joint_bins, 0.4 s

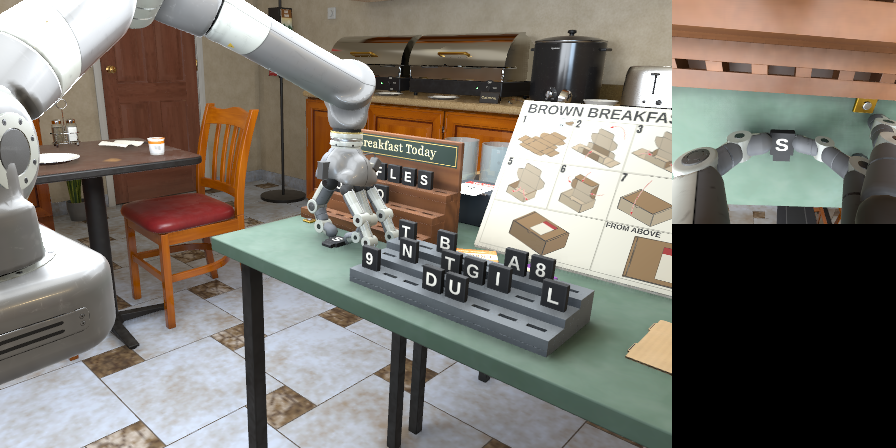R joints -37 58 -52 82 24 79 49, 677 67 9, -7 -1 -100, -6 -100 1, 24, tips 0 -27 158, 30 112 167, 0 21 160, -30 107 170. Torso joints 652. Base. Camera -73 -571 340, 72 63 -29, 66 -75 1

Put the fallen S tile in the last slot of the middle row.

128 123 126 126 121 134 127 15 128 128 128 128 128 128 128 128 128 128 128 128 128 128 128 128
